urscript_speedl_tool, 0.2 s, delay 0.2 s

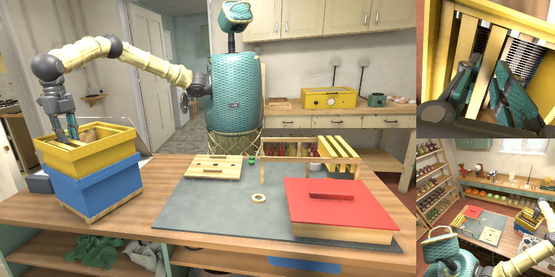R -508 229 758, 0 100 0, 58 0 82, 25. Base. Camera 497, -2 34 94, 100 7 0

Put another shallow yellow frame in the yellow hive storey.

speedl(in_tool([-0.046, 0.033, -0.126, 0.01, -0.04, -0.13]), a=5)
rq_move(199)
set_base([0.000, 0.000, 0.00])
